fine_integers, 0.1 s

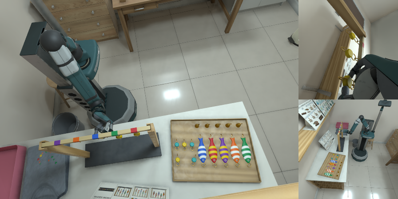R 321 -551 1183, -15 -96 22, 89 -3 45, 14, tips 17 26 106, 18 65 107, 6 44 67. Base. Camera 614 -685 1908, -9 40 -91, 99 0 -10
32090,-55141,118349,12682,6427,-10392,1364,1713,2614,10622,1762,6511,10698,625,4445,6725,0,0,0

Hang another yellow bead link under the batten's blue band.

32142,-55201,117986,12679,6430,-10388,1185,1706,2683,10570,1796,6297,10611,627,4445,6736,-9,0,3
